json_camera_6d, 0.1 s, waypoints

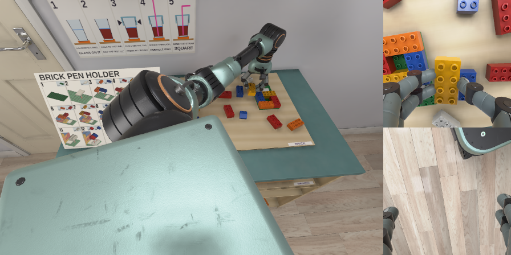R 297 742 514, 0 57 82, 2 -82 57, 126, tips 0 -75 146, 12 74 147, -12 74 147. L 277 -185 812, 0 56 83, -99 -12 8, 25, tips 0 21 145, 12 -21 146, -12 -21 146. Base. Head 71 55. Camera 1452, 0 -57 -82
{"right": {"position": [0.297, 0.742, 0.514], "rotation": [-1.000, -0.013, 0.008, 0.016, -0.823, 0.567], "gripper": 0.126, "thumb": [0.000, -0.075, 0.146], "index": [0.012, 0.074, 0.147], "middle": [-0.012, 0.074, 0.147]}, "left": {"position": [0.277, -0.185, 0.812], "rotation": [-0.143, 0.817, -0.558, -0.990, -0.121, 0.077], "gripper": 0.025, "thumb": [0.000, 0.021, 0.145], "index": [0.012, -0.021, 0.146], "middle": [-0.012, -0.021, 0.146]}, "base": [0.000, 0.000, 0.000], "head": [1.235, 0.968]}

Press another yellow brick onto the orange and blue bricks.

{"right": {"position": [0.297, 0.742, 0.514], "rotation": [-1.000, -0.020, 0.014, 0.024, -0.824, 0.567], "gripper": 0.126, "thumb": [0.000, -0.075, 0.146], "index": [0.012, 0.074, 0.147], "middle": [-0.012, 0.074, 0.147]}, "left": {"position": [0.333, -0.146, 0.800], "rotation": [0.063, 0.823, -0.565, -0.998, 0.054, -0.033], "gripper": 0.010, "thumb": [0.000, -0.011, 0.128], "index": [0.012, 0.005, 0.135], "middle": [-0.012, 0.005, 0.135]}, "base": [0.001, 0.000, 0.000], "head": [1.231, 0.967]}
